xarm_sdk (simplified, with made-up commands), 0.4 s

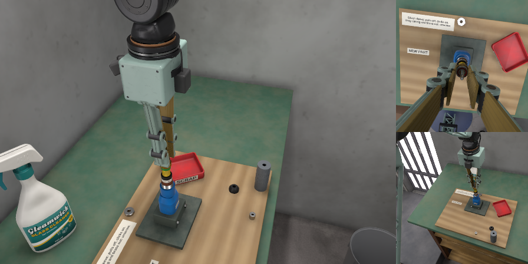R 795 -18 257, 0 0 -100, 1 -100 0, 22. Camera 555 454 727, 25 -74 -62, -95 -32 0
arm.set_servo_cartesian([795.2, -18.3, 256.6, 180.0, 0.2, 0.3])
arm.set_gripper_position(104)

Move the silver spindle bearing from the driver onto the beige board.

arm.set_servo_cartesian([795.2, -18.3, 264.6, 180.0, 0.2, 0.3])
arm.set_gripper_position(0)
